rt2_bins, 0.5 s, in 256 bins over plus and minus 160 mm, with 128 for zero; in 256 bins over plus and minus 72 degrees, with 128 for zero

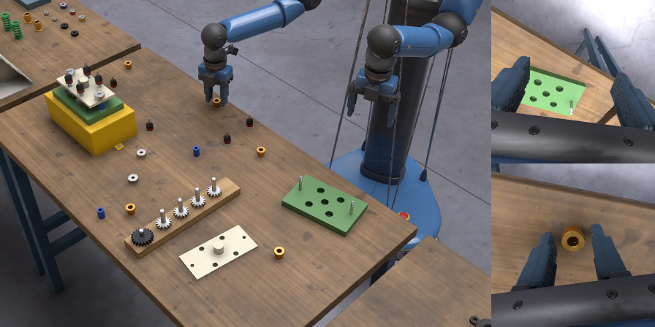R 439 -454 29, 0 0 -100, 0 100 0, 42. L 530 45 202, 0 0 -100, 0 100 0, 94. Base. Camera 1810 304 1215, -66 -32 -68, -43 90 0

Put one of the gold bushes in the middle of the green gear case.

0 128 128 128 128 128 128 255 128 128 128 128 128 128 0 128 128 128
